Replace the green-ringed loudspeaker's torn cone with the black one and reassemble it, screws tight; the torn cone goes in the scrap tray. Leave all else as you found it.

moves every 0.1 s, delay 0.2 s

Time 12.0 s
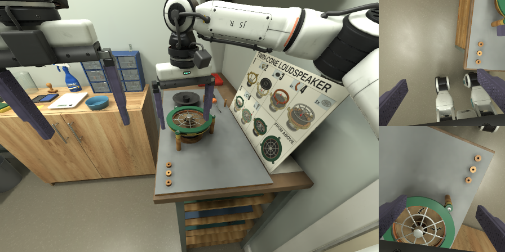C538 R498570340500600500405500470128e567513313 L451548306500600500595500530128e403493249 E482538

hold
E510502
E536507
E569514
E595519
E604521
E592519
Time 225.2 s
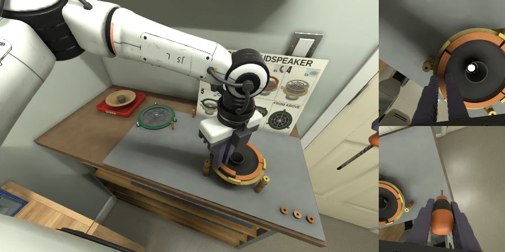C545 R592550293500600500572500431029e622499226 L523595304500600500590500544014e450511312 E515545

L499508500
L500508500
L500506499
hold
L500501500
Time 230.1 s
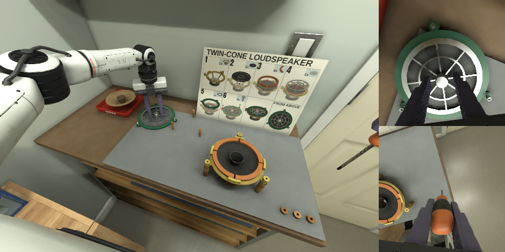C545 R592550293500600500572500431029e622499226 L462614381500600500598500520041e427535316 E515545

hold
hold
hold
hold
hold
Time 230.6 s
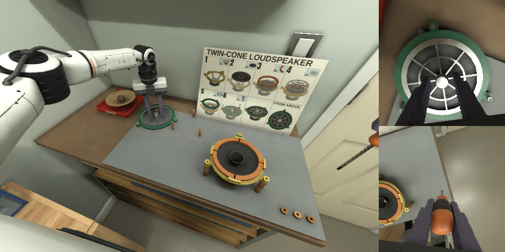C545 R592550293500600500572500431029e622499226 L462614381500600500598500519024e427535316 E515545

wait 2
L500494500
L501488499
L506478495
L513470489500502500500
L522469480500505500500
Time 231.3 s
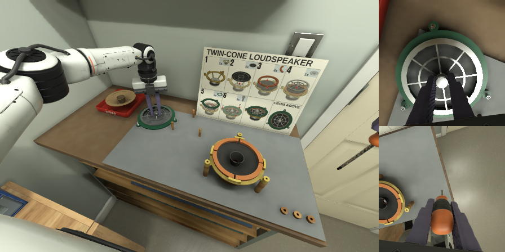C545 R592550293500600500572500431029e622499226 L462611381500600500598500519023e426532316 E515545

L530474472500506500500
L537482466500507500500e499483497
L540488463499508500500e505485498
L541491462499508500500
L542492463499508499500
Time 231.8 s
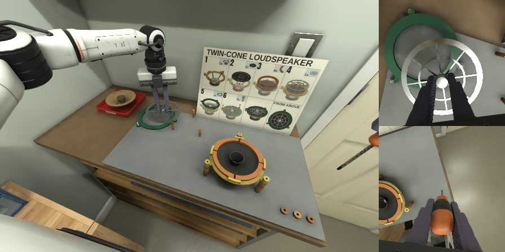C545 R592550293500600500572500431029e622499226 L478598367499600501600501509023e425523314 E515545

L541492463499508499500
L541492463499509500500
L542493462500509500500
L542495462500508500500e525491500
L541498462499508499500e527491499
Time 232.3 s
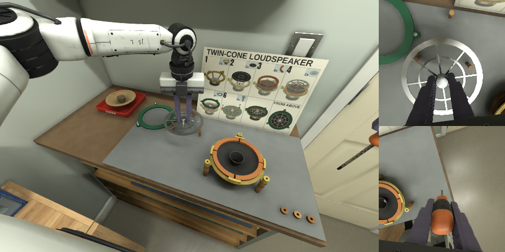C545 R592550293500600500572500431029e622499226 L500593346499600500600501492023e434519315 E515545

L541499462499508499500e530496499
L541500463500508500500e533499498
L542500463500508500500e535498496
L540500464500508500500
L536500467500507499500
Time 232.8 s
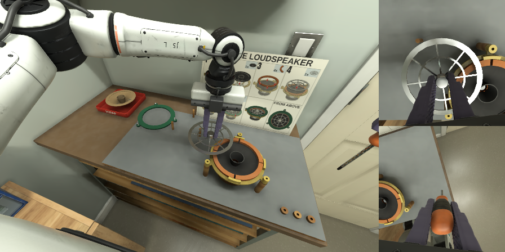C545 R592550293500600500572500431029e622499226 L523593325499600500597501477023e452516313 E515545

L526501476500505499500
L516501486499503499500
L507500493499502499500
L502500498500501500500
hold
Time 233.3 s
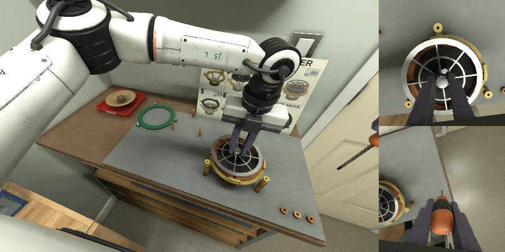C545 R592550293500600500572500431029e622499226 L538593312500600500595500468023e463516311 E515545

hold
hold
L500502500
L500505500
L500507500
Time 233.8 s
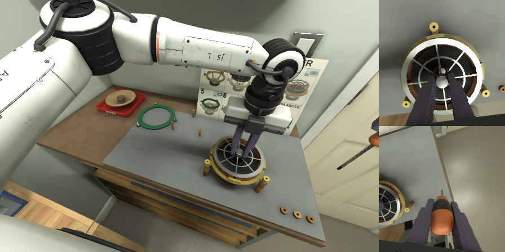C545 R592550293500600500572500431029e622499226 L538593312500600500594500467023e464516311 E515545

L500505500
L500504500
hold
hold
L500500500500500500517
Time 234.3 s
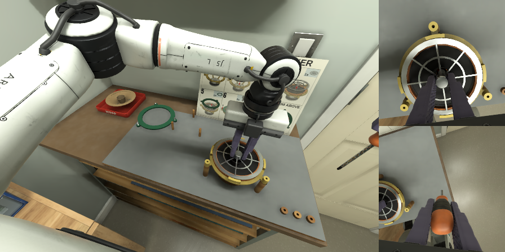C545 R592550293500600500572500431029e622499226 L538596312500600500594500467023e464518311 E515545

hold
hold
hold
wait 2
L499495500
L498490501
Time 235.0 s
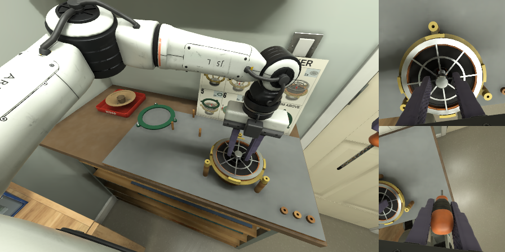C545 R592550293500600500572500431029e622499226 L538596311500600500594500467040e464518311 E515545

L491485506500498500500
L483483512500497500500
L471489520500496500500
L461498527500494500500
L456506530500493500500e460502506
